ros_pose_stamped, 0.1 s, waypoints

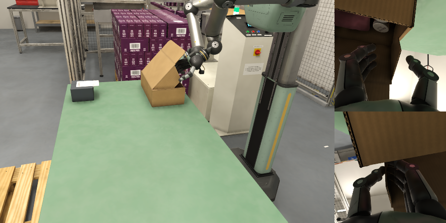R 583 -185 122, 94 5 -33, -1 99 11, 0, tips 0 -18 144, 23 -1 145, 0 -1 146, -23 0 146. L 551 58 157, 81 6 -58, -13 99 -8, 69, tips 0 47 145, 23 -40 147, 0 -40 147, -23 -40 147. Base. Camera 906 1181 587, -23 -85 -48, -97 24 4
right_pose: {position: {x: 0.5835, y: -0.1855, z: 0.1223}, orientation: {x: 0.029, y: 0.814, z: 0.049, w: 0.578}}
right_gripper: {position: 0.0000}
right_thumb: {thumb_x: 0.0000, thumb_y: -0.0177, thumb_z: 0.1442}
right_index: {index_x: 0.0230, index_y: -0.0009, index_z: 0.1452}
right_middle: {middle_x: 0.0000, middle_y: -0.0012, middle_z: 0.1457}
right_ring: {ring_x: -0.0230, ring_y: -0.0005, ring_z: 0.1460}
left_pose: {position: {x: 0.5514, y: 0.0580, z: 0.1574}, orientation: {x: -0.078, y: 0.885, z: -0.005, w: 0.459}}
left_gripper: {position: 0.0692}
left_thumb: {thumb_x: 0.0000, thumb_y: 0.0470, thumb_z: 0.1446}
left_index: {index_x: 0.0230, index_y: -0.0403, index_z: 0.1466}
left_middle: {middle_x: 0.0000, middle_y: -0.0399, middle_z: 0.1467}
left_ring: {ring_x: -0.0230, ring_y: -0.0402, ring_z: 0.1466}
base: {forward: 0.0000, left: 0.0000, turn_left: 0.000}

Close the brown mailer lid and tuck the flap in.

right_pose: {position: {x: 0.5828, y: -0.1893, z: 0.1225}, orientation: {x: -0.028, y: 0.807, z: 0.108, w: 0.580}}
right_thumb: {thumb_x: 0.0000, thumb_y: -0.0116, thumb_z: 0.1421}
right_index: {index_x: 0.0230, index_y: -0.0015, index_z: 0.1450}
right_middle: {middle_x: 0.0000, middle_y: -0.0069, middle_z: 0.1428}
right_ring: {ring_x: -0.0230, ring_y: -0.0057, ring_z: 0.1432}
left_pose: {position: {x: 0.5130, y: 0.0569, z: 0.1890}, orientation: {x: -0.037, y: 0.896, z: -0.005, w: 0.443}}
left_gripper: {position: 0.0655}
left_thumb: {thumb_x: 0.0000, thumb_y: 0.0424, thumb_z: 0.1446}
left_index: {index_x: 0.0230, index_y: -0.0407, index_z: 0.1467}
left_middle: {middle_x: 0.0000, middle_y: -0.0400, middle_z: 0.1468}
left_ring: {ring_x: -0.0230, ring_y: -0.0405, ring_z: 0.1467}
base: {forward: -0.0001, left: 0.0000, turn_left: 0.000}
